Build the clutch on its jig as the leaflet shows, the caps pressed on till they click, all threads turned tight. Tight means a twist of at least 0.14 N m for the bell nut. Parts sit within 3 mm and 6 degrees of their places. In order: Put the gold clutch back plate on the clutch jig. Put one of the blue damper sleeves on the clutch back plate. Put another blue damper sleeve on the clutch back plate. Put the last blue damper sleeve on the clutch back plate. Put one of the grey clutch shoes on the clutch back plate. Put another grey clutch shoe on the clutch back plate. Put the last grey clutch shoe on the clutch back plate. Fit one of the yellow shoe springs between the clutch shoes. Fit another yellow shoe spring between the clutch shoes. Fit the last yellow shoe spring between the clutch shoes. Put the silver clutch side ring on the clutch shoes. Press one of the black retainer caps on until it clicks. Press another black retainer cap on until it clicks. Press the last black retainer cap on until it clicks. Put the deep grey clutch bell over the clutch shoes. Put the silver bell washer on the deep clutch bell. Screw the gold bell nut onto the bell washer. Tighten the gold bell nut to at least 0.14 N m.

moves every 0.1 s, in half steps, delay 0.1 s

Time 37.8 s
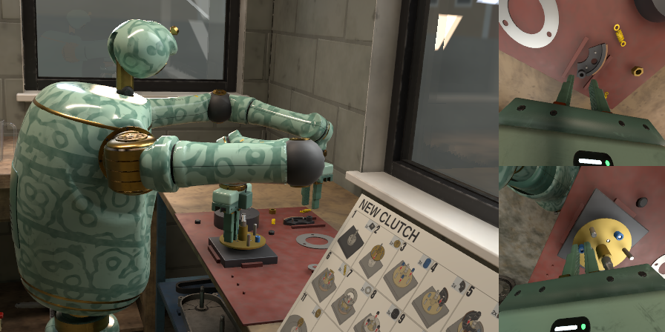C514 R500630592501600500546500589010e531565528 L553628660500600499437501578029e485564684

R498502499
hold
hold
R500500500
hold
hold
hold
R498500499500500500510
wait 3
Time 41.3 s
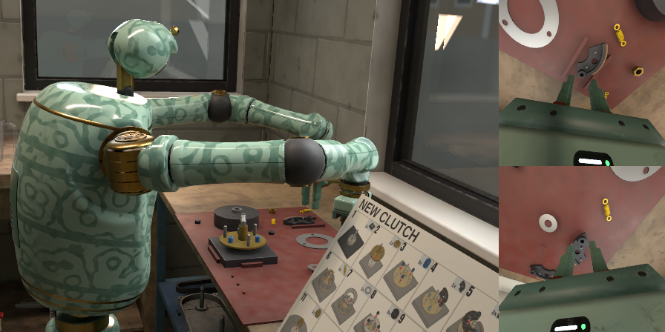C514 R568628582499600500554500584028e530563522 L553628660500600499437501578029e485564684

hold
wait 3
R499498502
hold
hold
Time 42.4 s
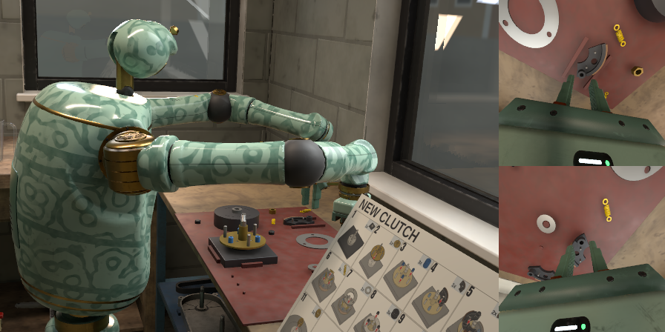C514 R568631582500600500554500584028e530564522 L553628660500600499437501578029e485564684

R500528500
R498520499
R497512501
hold
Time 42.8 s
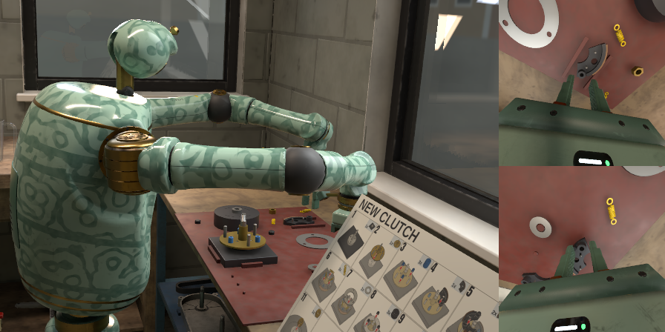C514 R568637582500600500554500584028e530568522 L553628660500600499437501578029e485564684

R500500500
R500498500500500500479
hold
hold
hold
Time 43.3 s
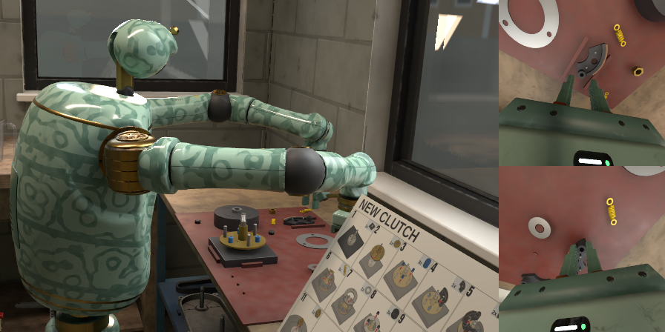C514 R568637582500600500554500584015e530568522 L553628660500600499437501578029e485564684

R498496499
R498478499
R495456501
R470440507
R441436513
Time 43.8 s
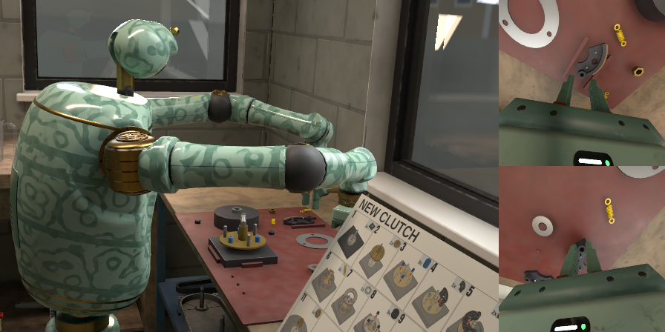C514 R568632583500600500554500584015e530565522 L553628660500600499437501578029e485564684

R419444519500502500500
R405456522500502500500
R398460525
R396460526
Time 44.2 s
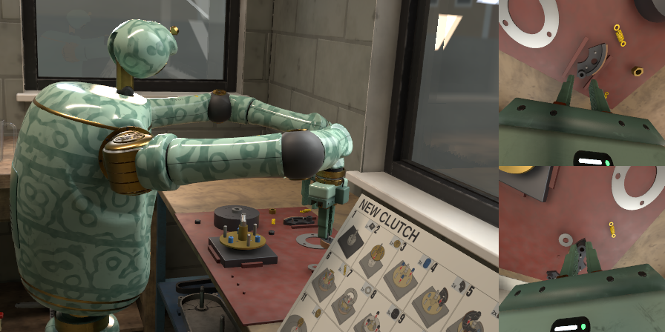C514 R552621587501600500555499584015e529559518 L553628660500600499437501578029e485564684

R396462526
R397462524499502502500
R397462524e502488524
R396462526
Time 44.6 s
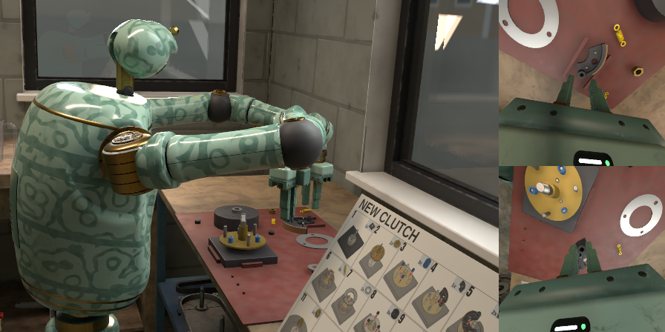C514 R530613592501600500555500583015e528554520 L553628660500600499437501578029e485564684

R396464526
R398470525
R407498523500502500500
R423532519
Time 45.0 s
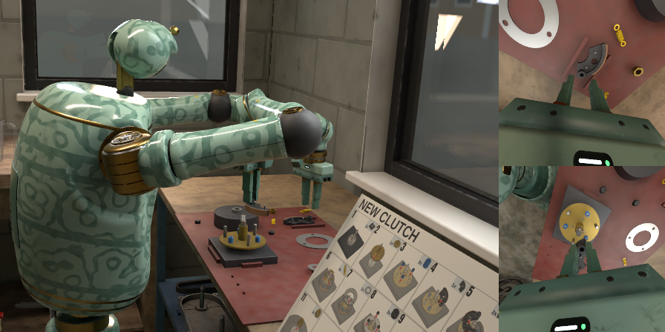C514 R508606598501600500555500583015e528551529 L553628660500600499437501578029e485564684

R451558512
R475566506
R490542501
R496514500
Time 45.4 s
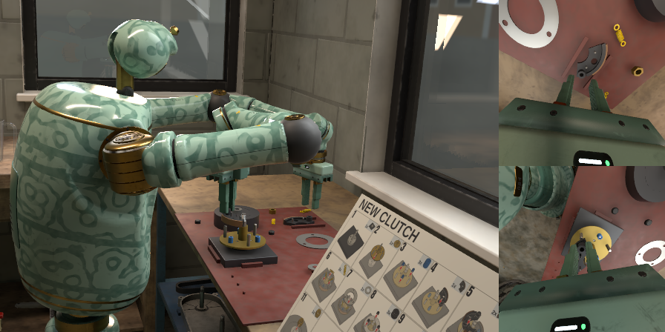C514 R497617601501600500556500583015e530557537 L553628660500600499437501578029e485564684

hold
hold
hold
R499502502500498500500
R499504502500496500500
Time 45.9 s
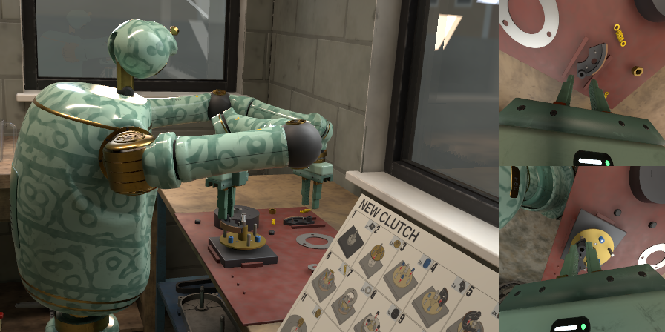C514 R496619601501600500556500583015e530559537 L553628660500600499437501578029e485564684

R497508501
R498508499
R498508499
R500510500
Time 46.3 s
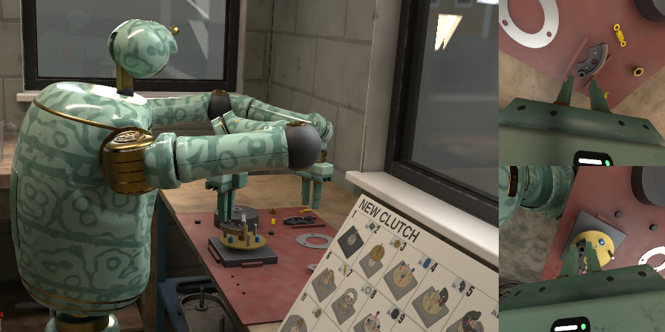C514 R496620601501600500555500584015e530560538 L553628660500600499437501578029e485564684

R500510500
R498508499
R498508499
R497508501
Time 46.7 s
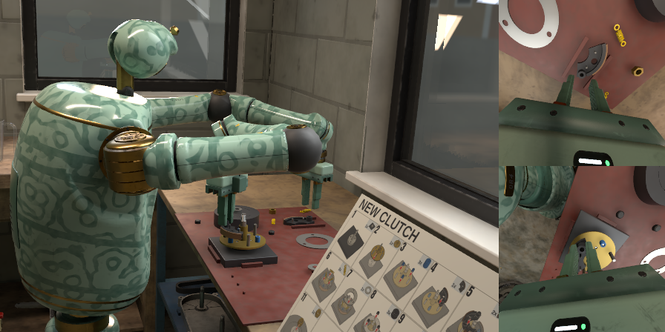C514 R496623601500600500555500584015e530561538 L553628660500600499437501578029e485564684

R499508502
R500510500
R498510499
R498508499
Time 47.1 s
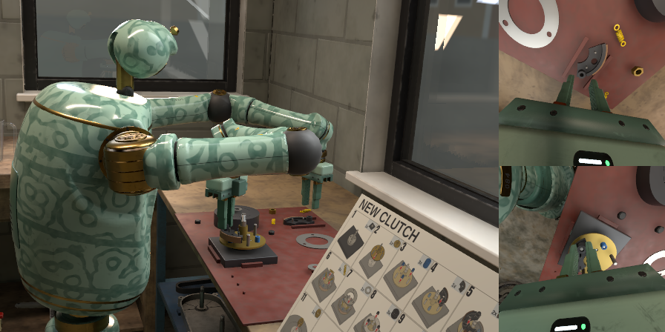C514 R496625601501600500555500584015e531562538 L553628660500600499437501578029e485564684

R498508499
R500508500
R500504500
hold
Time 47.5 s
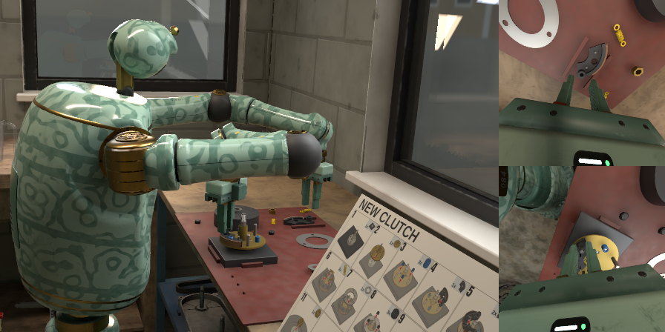C514 R496628601501600500555500584015e531564538 L553628660500600499437501578029e485564684

hold
R500498500
hold
hold
hold
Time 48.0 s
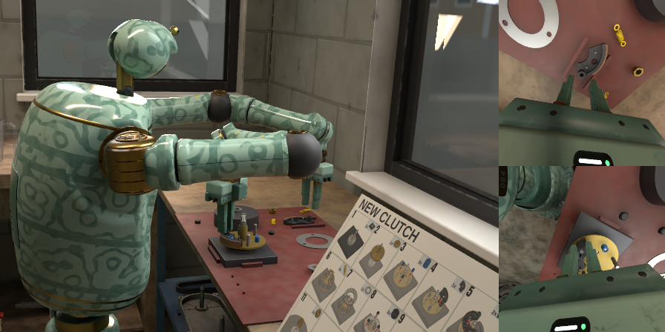C514 R496628601501600500555500584015e531564538 L553628660500600499437501578029e485564684

R498500499500500500510 L498516499
R498500499500500500508 L498532499
L499534497
R500496500 L498528499500502500500
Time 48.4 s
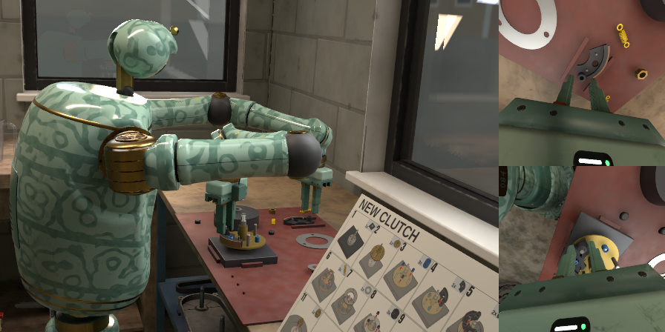C514 R496628601500600500555500584023e531564538 L553633660500600499437501578029e485566684

R498480499 L498520499
R499460497500502500500 L500512500
R507434492500506500500
R516420484500514500505 L498500499500500500478
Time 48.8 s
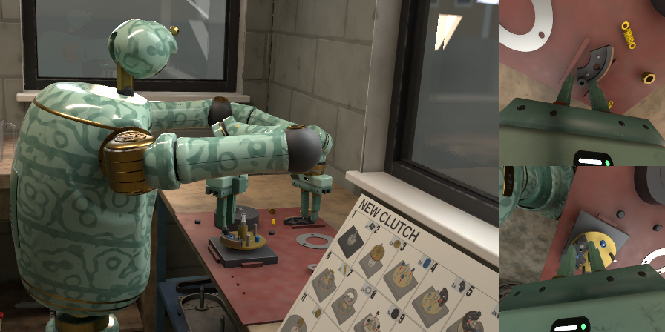C514 R496622600500600500556500583023e530561538 L553637660500600499438501578029e485569684

R534434467500530500500 L498498499
R553460450500544500500
R566488437500554500500
R571510433500562500500
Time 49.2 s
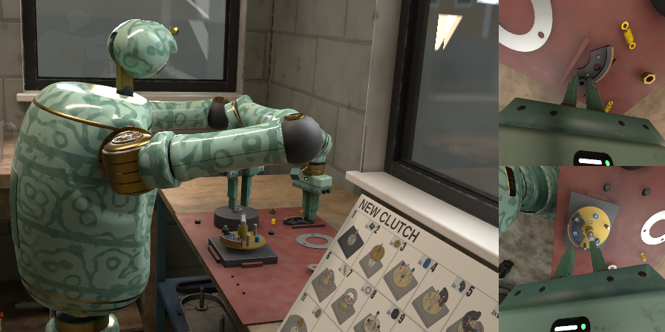C514 R506609592500600501575499566028e529554526 L553637660500600499438501578015e485569684

R574520432498564499500
R575520430498564499500 L498494499
R575520431498562499500 L498480499
R575520430498562499500 L497460498
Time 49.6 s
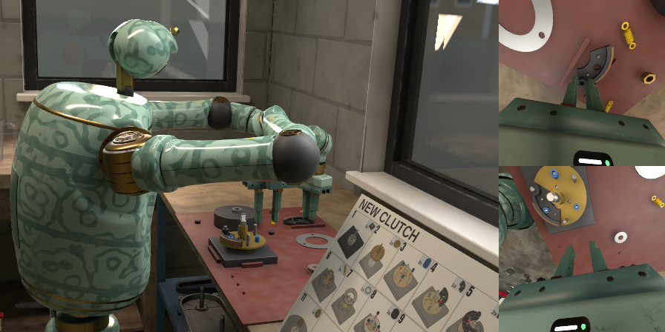C514 R522613577500600501597500524028e526558507 L553636660500600499438501578016e485569684

R575520431498564499500 L488444486
R575520430500564500500 L476438467500504500500
R576520429500564500500 L460448446500506500500
R576520429498564499500 L447464429499508502500
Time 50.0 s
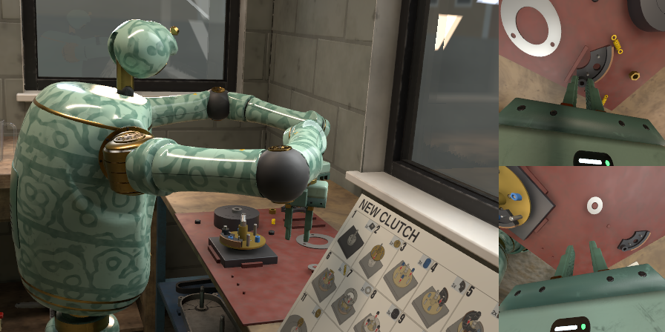C514 R538618562499600501597501477028e520562494 L550625655501600499439502579016e484563686

R575520430498564499500 L440474422499510502500
R574520432498562499500 L438476421499510502500
R568518438498554499500 L439478419499510502500
R554516449498546499500 L440484417501510503500
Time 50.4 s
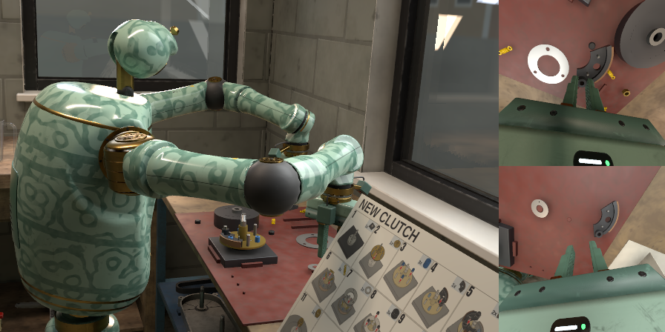C514 R554622547499600501576501435028e516566487 L537619638501600499445502583016e482555686

R529510471499528497500 L440490417501510503500
R511502490 L437492418499510502500
R501498498498500499500 L437494418499510502500
L441498420500508500500
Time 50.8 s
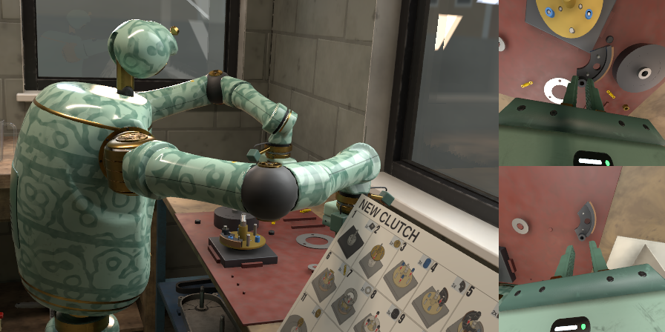C514 R560623542500600501564501423028e515567485 L524617621500600499451501587016e484550681

L447502429500508500500
L456504441499508502500
L473502467
L490500489
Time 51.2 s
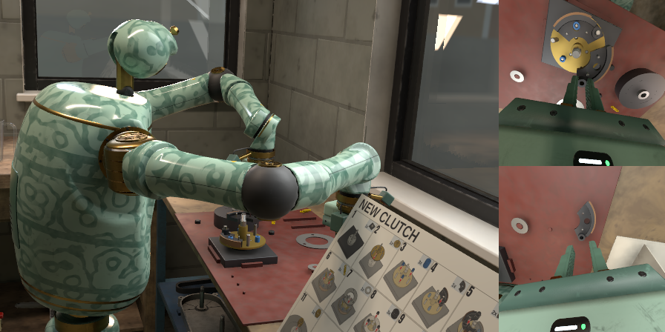C514 R560623542500600500564500423028e515567486 L514618606499600499457500590016e486547673

hold
hold
hold
L498500499
L498504499500502500500
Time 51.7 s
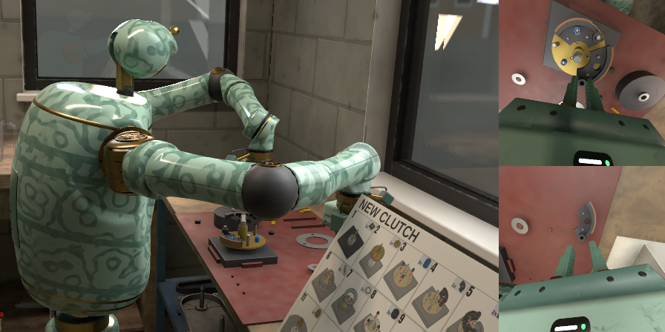C514 R560623542500600500564500424028e515567486 L514618606499600499457501590016e487547672

L498508499
L498510499
L499510502
L499508502
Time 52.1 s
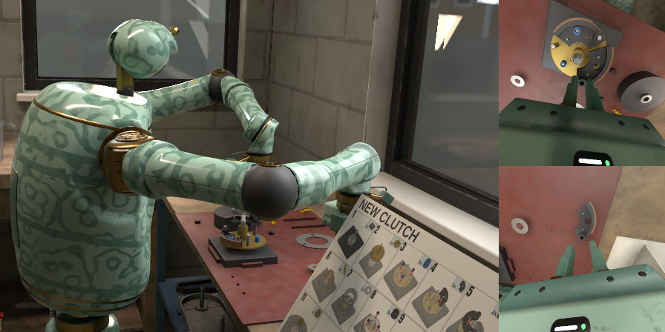C514 R560623542500600500564500424028e515567486 L514620606499600499457501590016e487548672

L497508501
L498510499
L500510500
L500508500
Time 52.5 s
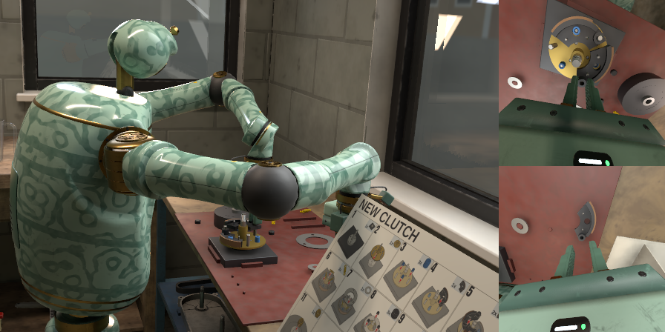C514 R560623542500600500564500424028e515567486 L514623606499600499457501590016e487550672

L498508499
L497508501
L497508501
L498508499
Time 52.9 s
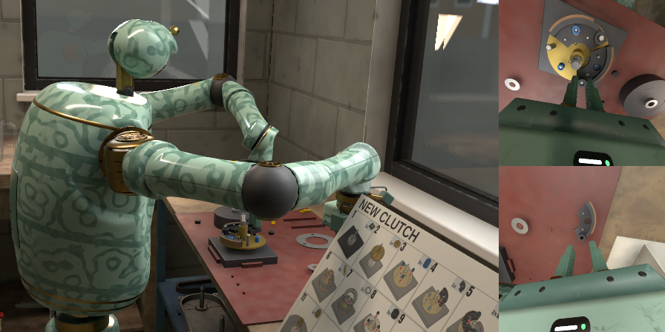C514 R560623542500600500564500424028e515567486 L514625606499600499457501590016e488551672

L498510499
L500508500
hold
hold
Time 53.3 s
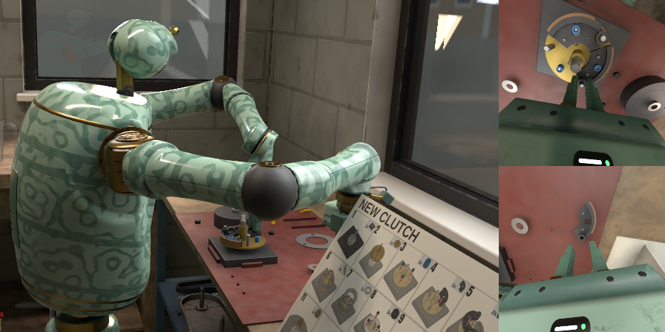C514 R560623542500600500564500424028e515567486 L514627606499600499457501590016e488553671

L497500501
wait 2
R499500502e501482503
Re500462504
Re498460503
Re497456505
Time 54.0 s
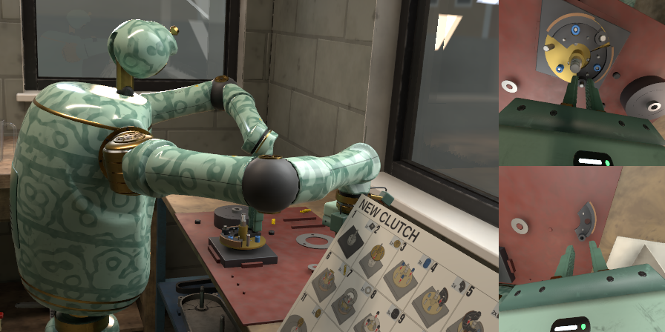C514 R560624542500600500564500424028e515563486 L514627606499600499457501590016e488553672

Re498454508
Re497454512 Le500502500
Re496454514
R498498499e495452516
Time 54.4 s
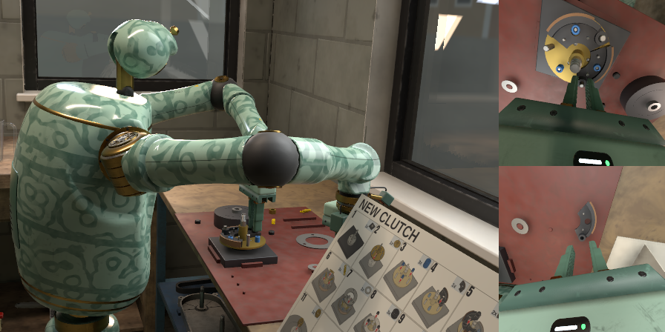C514 R560624542500600500565500424028e515554488 L514627606499600499457501590016e488553672

Re495448520
Re497454524
hold
hold
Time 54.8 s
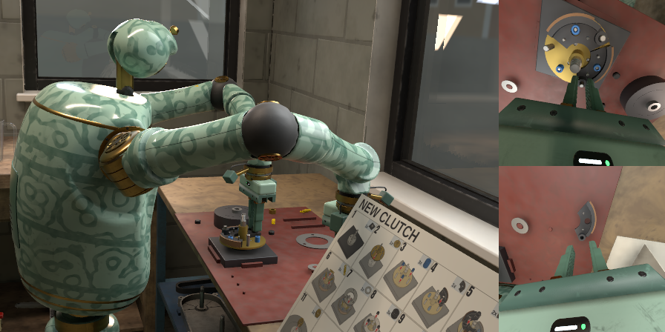C514 R560623542500600500565500424028e514543492 L514627606499600499457501590016e488553672

hold
L498498499
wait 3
R500534500e511530497 L500498500500500500510
R500566500e517556491 L500498500500500500508
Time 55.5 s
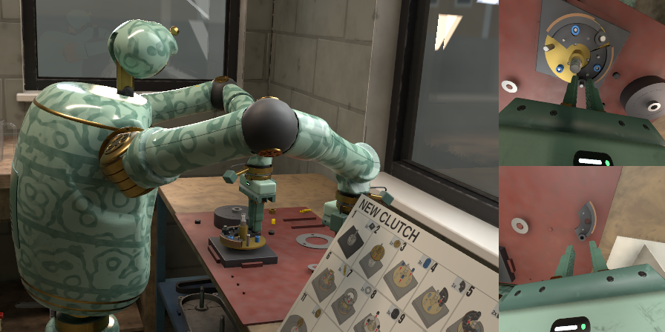C514 R560623542500600500565500424028e514543493 L514627606499600499457501590016e488553672

R501562498501502498500e512552488 L500500500
R498538499501502498500e506536490 L498496499
R497518501e503524495 L497480501
R498510499e502516497 L499462502500504500500
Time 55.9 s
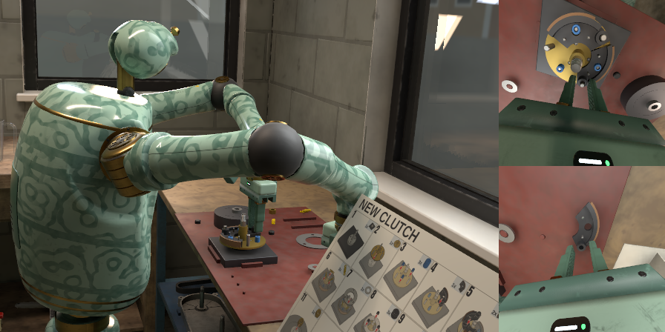C514 R560635542500600500564500423028e517553491 L514627606499600499457501590024e488553672

R500504500e501508498 L503450514500518500500
R498502499500500500479 L509448528500534500503
R497498501 L511472544499554502500
R499498502 L514500555499568502500
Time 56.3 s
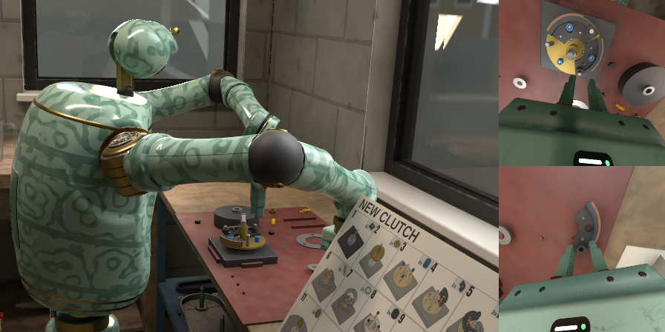C514 R560637542500600500564500423027e517555491 L515617609500600499470501595026e486549675

L516516559500572500500
L516518559501574498500
L516516559500574500500
R498496499 L516516559502572501500
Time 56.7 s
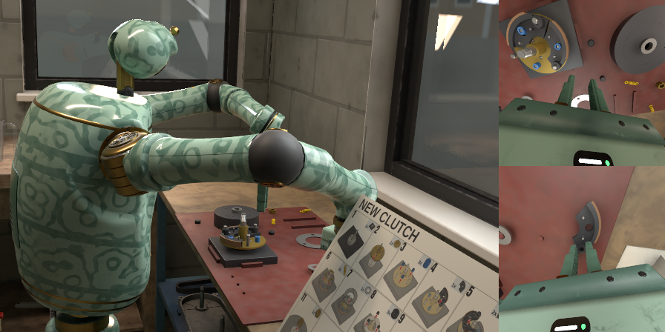C514 R560637542500600500564500423015e517555491 L518619621499600498523502597027e483558685

R498480499e495500492 L516518559501574498500e483550536
R496460502e493500489 L514518558501574498500e481552535
R485442514500494500500e493496489 L513518559500574500500
R469436528500486500500e492488493 L516520559500574500500
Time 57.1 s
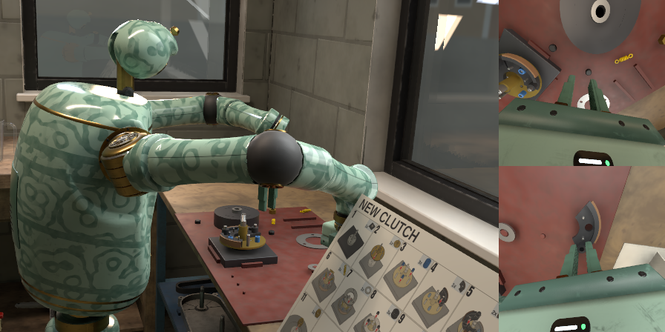C514 R560633542500600500564500423015e516555489 L522623634499600498571502570027e479569694

R450448545500476500500 L518524560501572498500
R433464560500470500500 L516524559501572498500
R426474568500468500500 L514524555501568498500
R426476568500466500500 L512522547501560498500
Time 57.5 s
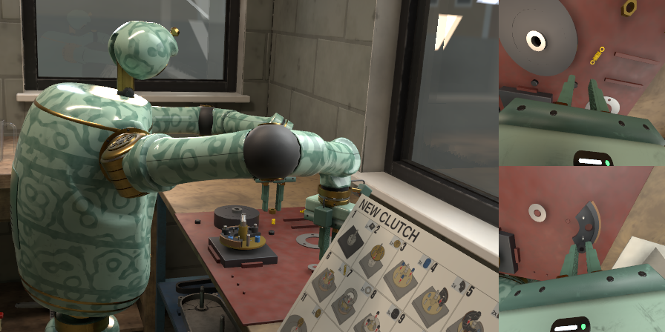C514 R550622551500600500575500434015e515552490 L526628647499600498597501522027e475578699

R425480567500466500500 L508512526501536498500
R422486567500466500500 L502504508
R422490567501466503500
R424494568501466503500
